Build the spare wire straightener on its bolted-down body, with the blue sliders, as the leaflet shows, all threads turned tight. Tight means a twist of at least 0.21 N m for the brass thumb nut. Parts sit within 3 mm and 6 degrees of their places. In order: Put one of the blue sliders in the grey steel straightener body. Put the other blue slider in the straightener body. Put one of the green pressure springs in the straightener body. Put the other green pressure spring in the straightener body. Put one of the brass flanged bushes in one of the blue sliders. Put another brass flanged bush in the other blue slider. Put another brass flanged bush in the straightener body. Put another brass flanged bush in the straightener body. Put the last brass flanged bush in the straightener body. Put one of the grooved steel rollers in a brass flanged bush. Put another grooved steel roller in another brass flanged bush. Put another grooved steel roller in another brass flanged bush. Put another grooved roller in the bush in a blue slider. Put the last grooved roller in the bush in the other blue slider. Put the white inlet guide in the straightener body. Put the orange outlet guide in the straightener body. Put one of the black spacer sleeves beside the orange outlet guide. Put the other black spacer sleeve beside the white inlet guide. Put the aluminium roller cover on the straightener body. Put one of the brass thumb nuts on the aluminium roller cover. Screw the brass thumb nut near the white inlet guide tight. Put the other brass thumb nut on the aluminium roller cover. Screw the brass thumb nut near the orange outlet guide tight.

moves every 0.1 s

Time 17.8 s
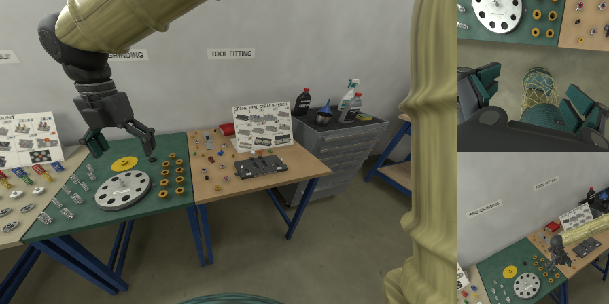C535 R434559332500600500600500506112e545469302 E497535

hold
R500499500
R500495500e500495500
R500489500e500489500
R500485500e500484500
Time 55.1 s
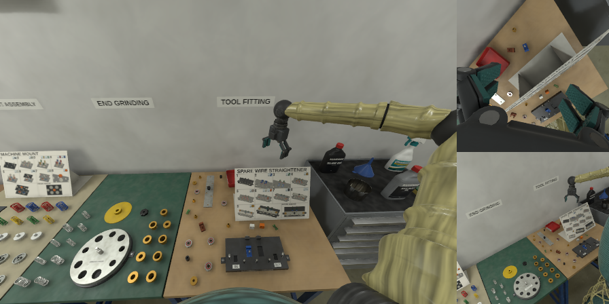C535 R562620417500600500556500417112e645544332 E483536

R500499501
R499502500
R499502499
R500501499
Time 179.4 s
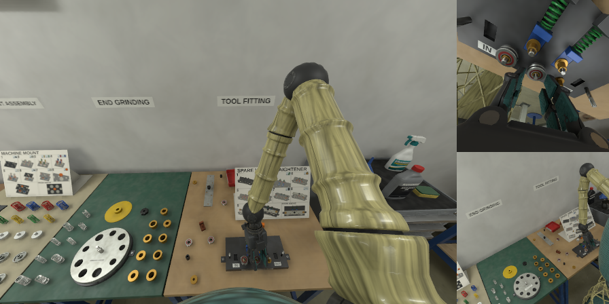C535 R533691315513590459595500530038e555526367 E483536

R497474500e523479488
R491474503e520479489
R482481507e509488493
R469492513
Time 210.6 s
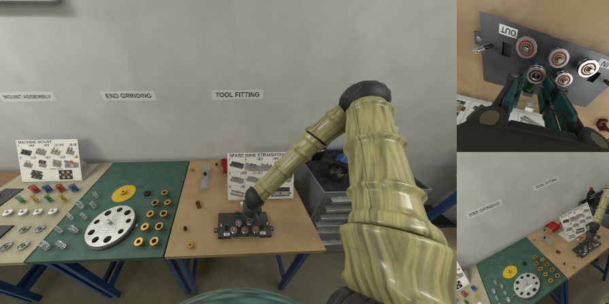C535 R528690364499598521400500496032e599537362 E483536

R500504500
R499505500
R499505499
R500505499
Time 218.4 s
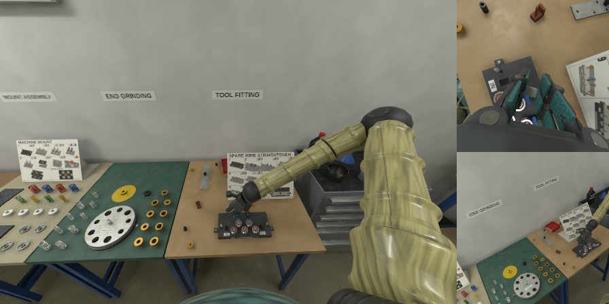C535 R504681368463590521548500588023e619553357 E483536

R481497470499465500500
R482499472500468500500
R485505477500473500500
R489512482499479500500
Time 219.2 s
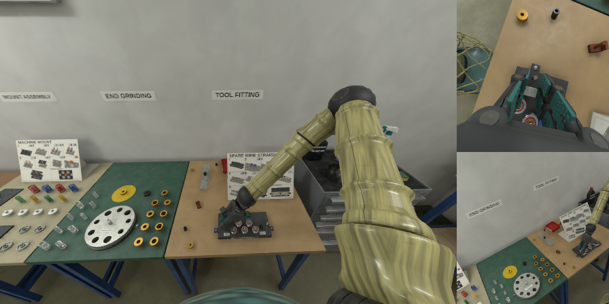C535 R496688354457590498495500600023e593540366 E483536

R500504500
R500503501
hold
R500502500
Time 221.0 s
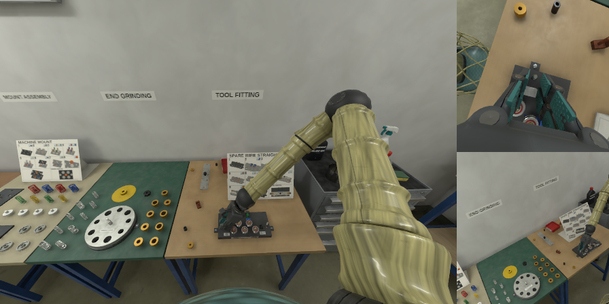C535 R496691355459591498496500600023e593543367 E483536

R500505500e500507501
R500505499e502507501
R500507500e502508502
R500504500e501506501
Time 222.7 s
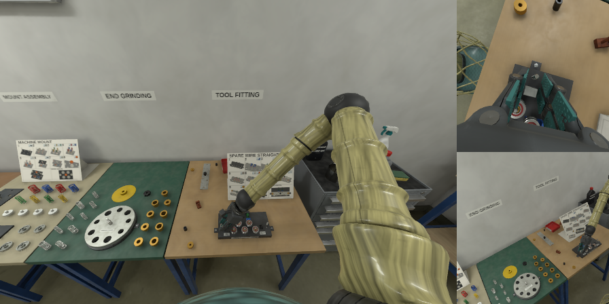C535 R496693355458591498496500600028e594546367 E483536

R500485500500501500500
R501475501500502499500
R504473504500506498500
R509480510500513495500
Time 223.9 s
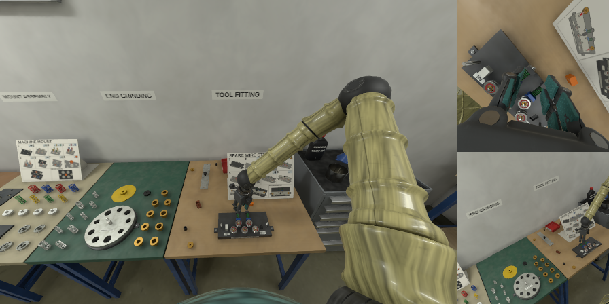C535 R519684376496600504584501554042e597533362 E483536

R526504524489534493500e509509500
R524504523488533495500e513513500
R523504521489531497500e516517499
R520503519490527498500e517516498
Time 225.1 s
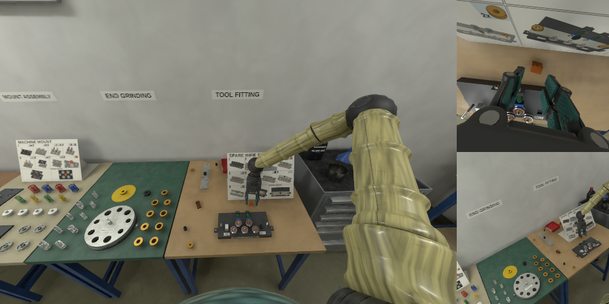C535 R535689391497598478599500485042e608546361 E483536

hold
R499500500
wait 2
R500505499500499500500
R501510498500498500500
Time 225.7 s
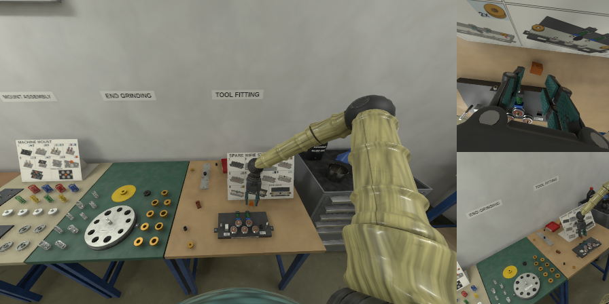C535 R535691391497598478599500486042e607546362 E483536

R501513498500498500500
R500514499500498500500e498510504
R499511500
R500507500
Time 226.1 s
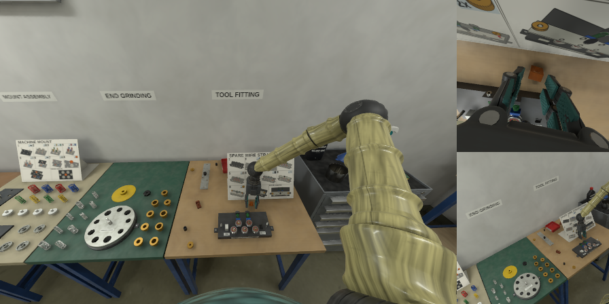C535 R535697391497598478599500488042e606550363 E483536

R500503500
hold
hold
R500500499501500500471
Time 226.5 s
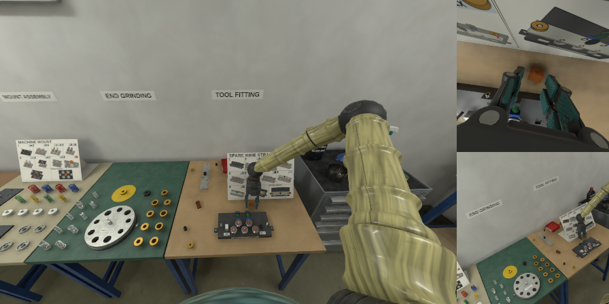C535 R535697391497598478599500488042e606550364 E483536

hold
R499499500500500500500
hold
hold
hold
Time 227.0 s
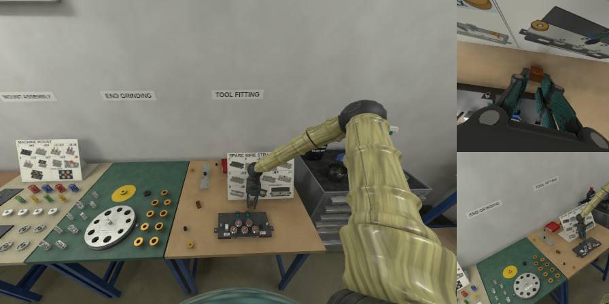C535 R535697391497598479599500488023e605550364 E483536

R500494500
R500488499500499500500
R501484495500494500500
R503483489500487500500e507491494
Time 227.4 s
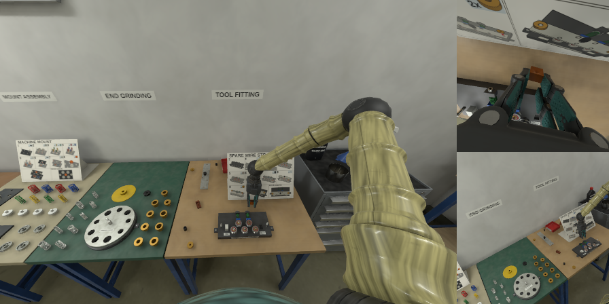C535 R535693390498598479600500492023e607547362 E483536

R505486484500477500500e507492494
R507491479500469500500e505492495
R509493476500465499500e502491496
R509492475500464499500e501490496
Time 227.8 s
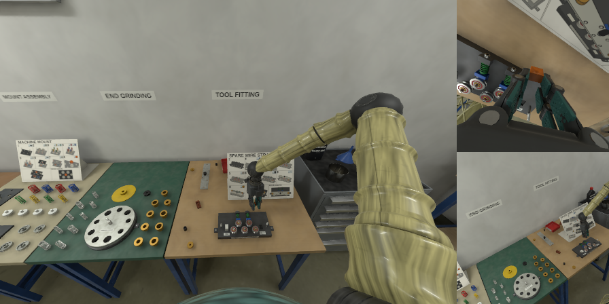C535 R538688382507598480594500535023e609543360 E483536

R509492475500464499500e500489496
R509492475500464499500e499489496
R509493475499464499500e499488496
R509492475499464499500e501488495
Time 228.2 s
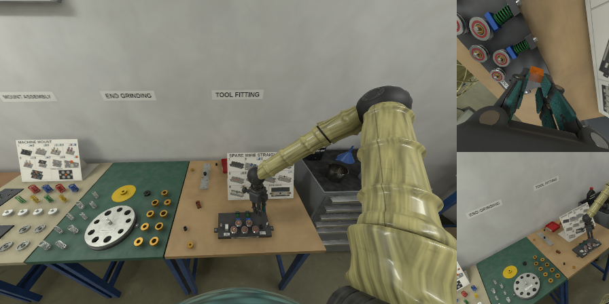C535 R543685371517598487561500579023e610538358 E483536

R509492475500464500500e503488493
R508493476500465500500e502488494
R507499479500470499500e499493498
R505506484500475500500
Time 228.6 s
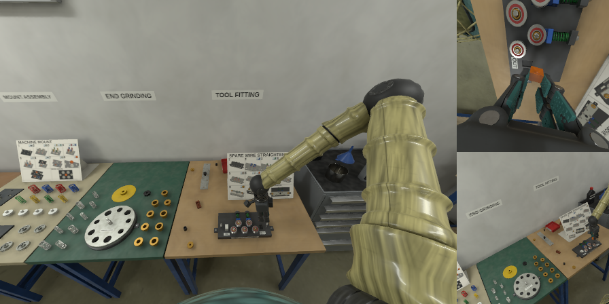C535 R546683361521598498513499599023e611534356 E483536

R504514489500483500500
R502516494500490500500
R501513497
R500508499
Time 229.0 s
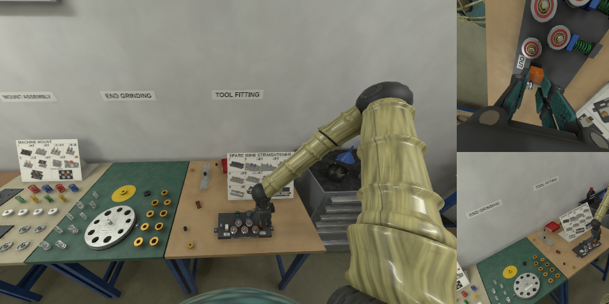C535 R548689357521598501495500600023e608536358 E483536

R499505499
R499503500
R499502500
R500502500
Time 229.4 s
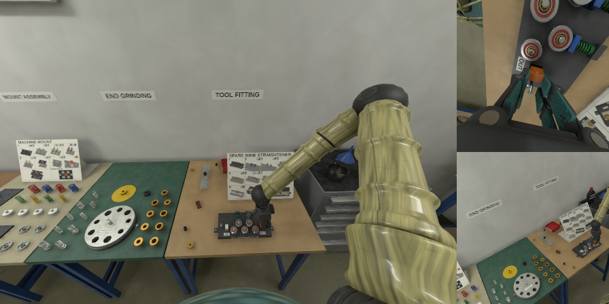C535 R548691357521598501495500600023e608538359 E483536

hold
hold
R499500500
hold
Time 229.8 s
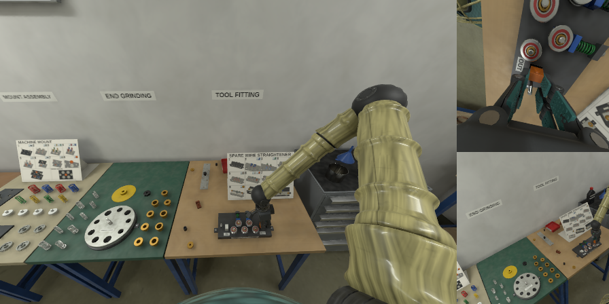C535 R548691357521598501495500600023e607538359 E483536

hold
R500500499
hold
R500500500
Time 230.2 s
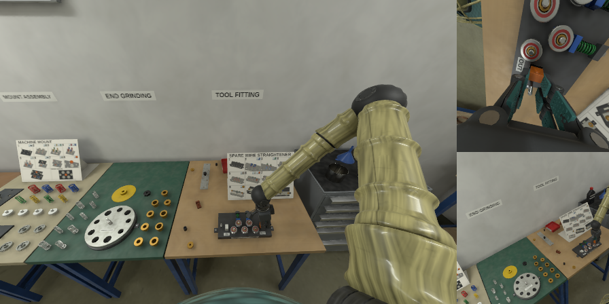C535 R548691357521598501495500600023e607538359 E483536

hold
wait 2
R500500499
R500500499500501500500e505503499
R499502499499501501500e505504499
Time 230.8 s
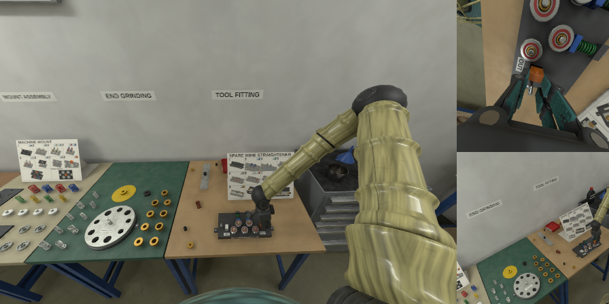C535 R548691357521598501496500600023e608539359 E483536

R499503499e501503500
R500504500e499503501
R500504500e499504502
R500504500
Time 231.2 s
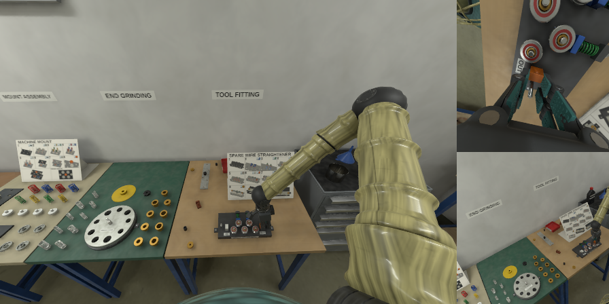C535 R548693357520598500496501600023e609540359 E483536

R500506500
R500504500
hold
hold
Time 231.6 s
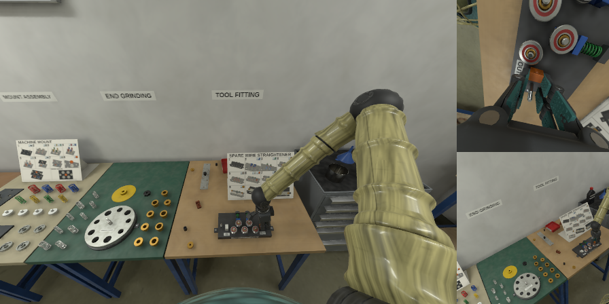C535 R548694357520598500496501600023e608541360 E483536

R500500500500500499510
R500500500500500500505
hold
hold
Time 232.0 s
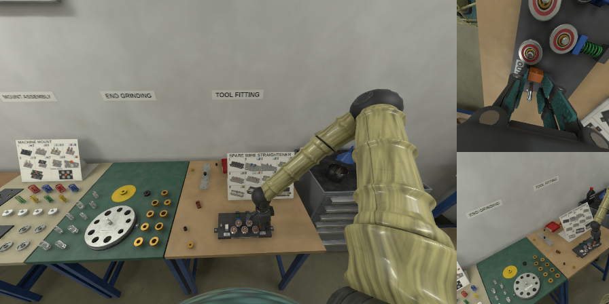C535 R548695357520598500496501600028e608541360 E483536

R499497499
R499493499
R499485500
R499475500e509482488
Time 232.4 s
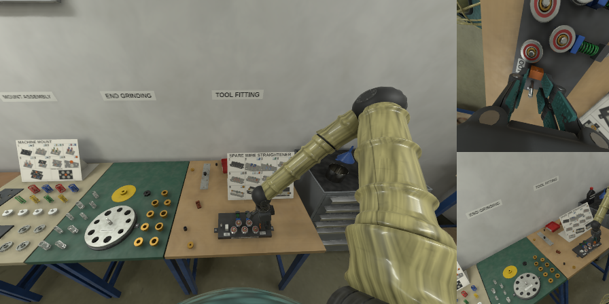C535 R548691357520598500496501600028e609539358 E483536

R495470500e507480488
R488471499e499480492
R477479499500500501500e488486500
R466491500500500502500e478495509
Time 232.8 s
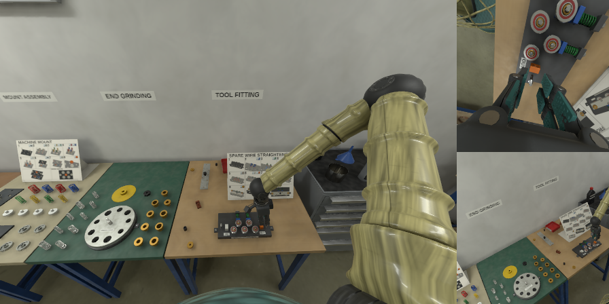C535 R544680357520598501496500600028e608531355 E483536

R455499500500500502508e466503518
R447504500500500503500e457507522
R443505499500500504500e454509521
R441506498500500504500e454511520
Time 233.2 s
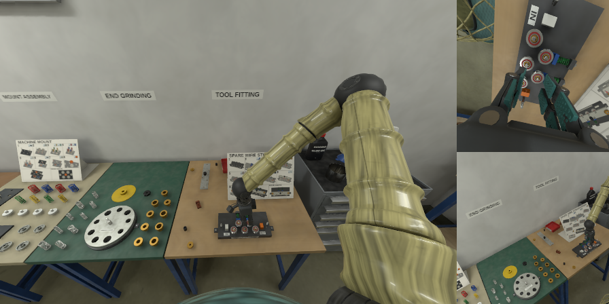C535 R521680357516599501496500600036e590532364 E483536

R440506499500500504500e454512518
R440506499500500504500e454512516
R441506499500500504500e456512513
R440506499500500505500e457513511
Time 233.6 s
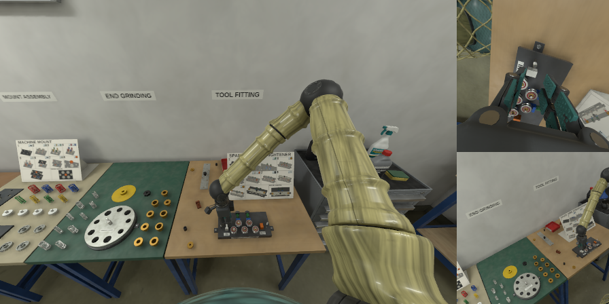C535 R498683356512599501496500600036e569538371 E483536

R440506500500500505500e457514509
R441506500500500504500e457514507
R443506499500500504500e460514505
R446505499500500504500e462513503
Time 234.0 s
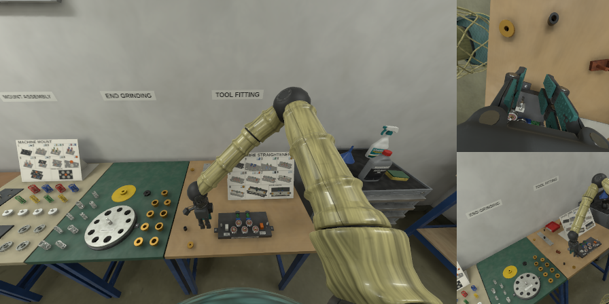C535 R469686356506600500496500600036e550544374 E483536

R452504500500500504500e468512502
R460504500500500504500e475511501
R470504500e482509501
R479504500500500502500
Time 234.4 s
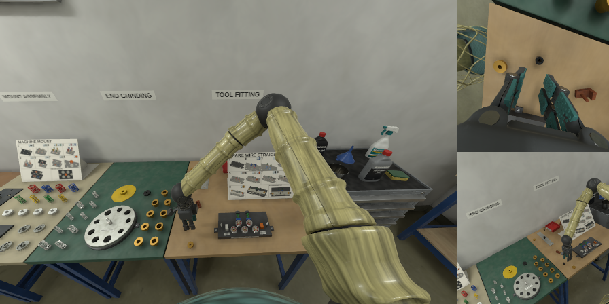C535 R452687356502600500496500600036e537549375 E483536

R487504501
R493505500
R497505500501500501500
R500505500
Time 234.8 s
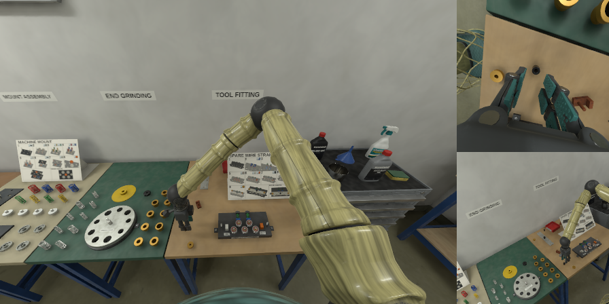C535 R447689356501600500496500600036e534551375 E483536

R501503500
R500502500
hold
hold
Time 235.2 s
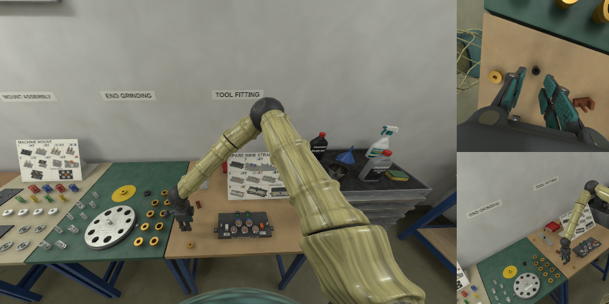C535 R447691356500600500496500600036e533551375 E483536

R500500500
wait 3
R499503500
R499507501
R499511501499500500500e499510502
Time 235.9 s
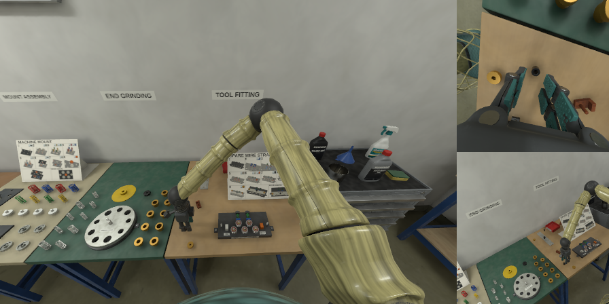C535 R447692356500600500496500600036e533552375 E483536

R499514501e500514503
R500514501
R500512500
R499508499
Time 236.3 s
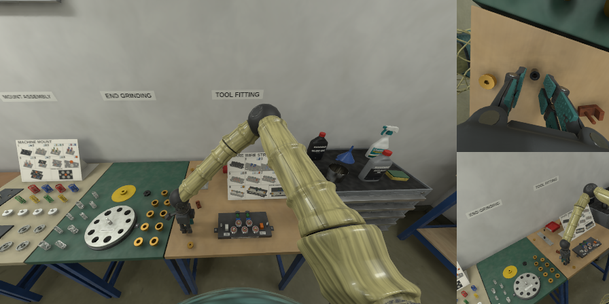C535 R447698356500600499496501600036e532557376 E483536

R500505499
R500503500
hold
hold
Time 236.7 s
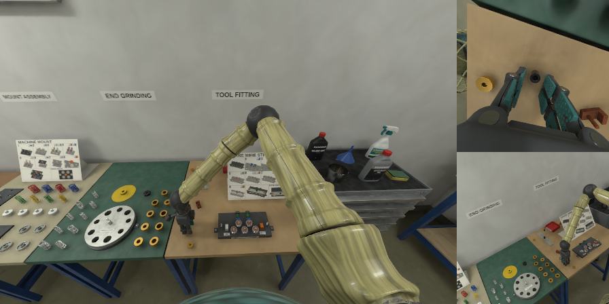C535 R446700356500600500496500600036e531558376 E483536

R500500500500500500472
hold
hold
hold
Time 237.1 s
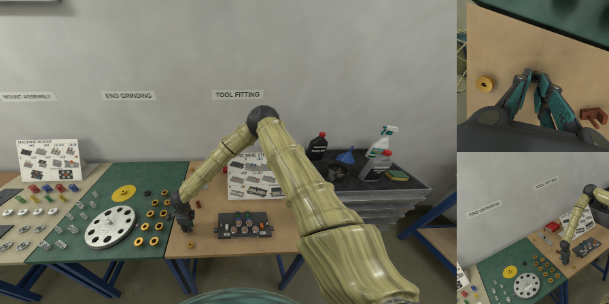C535 R447700356500600499496501600017e531558376 E483536

hold
hold
R500494499
R500487499
R500477500e507485498
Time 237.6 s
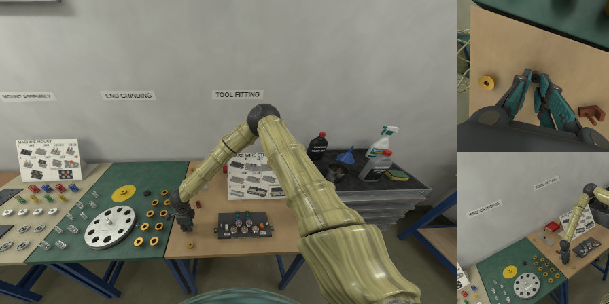C535 R447697356500600500496500600017e532556376 E483536

R502469500e514480498
R509466500e519477497
R518469500e525476497
R532479500e534481498
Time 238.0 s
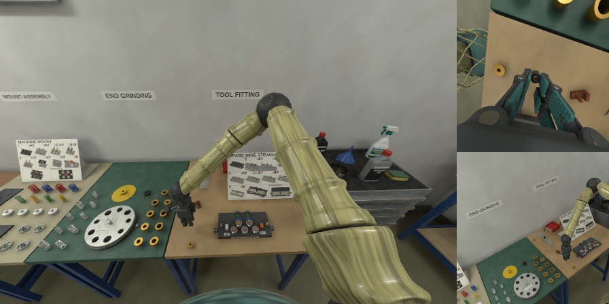C535 R451684356500600500496500600017e540546374 E483536

R544489500e541486498
R554496501e547489497
R559499501e552490496
R562500500e556492494
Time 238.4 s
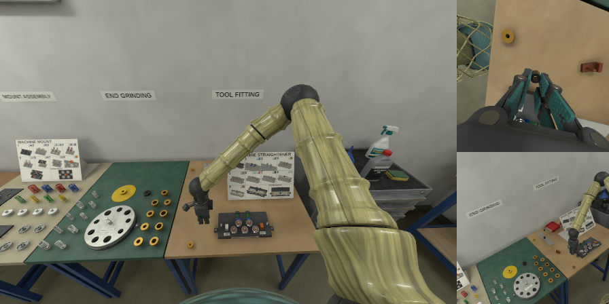C535 R470681357500600500496500600017e560541373 E483536

R562500500e556493491
R561499501e556493487
R562499500e558494484
R562499500e559495481
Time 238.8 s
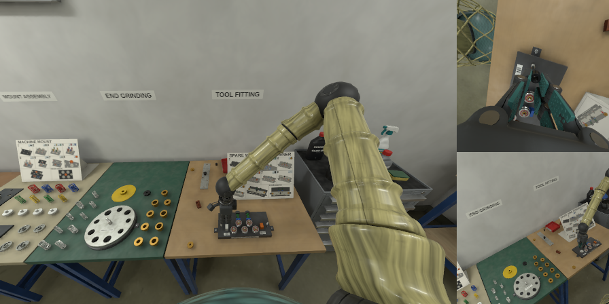C535 R497680357499600500496500600017e587538367 E483536

R562499501e559496477
R562500501e560498473
R561499501501500499500e560499469
R558499501e556499467
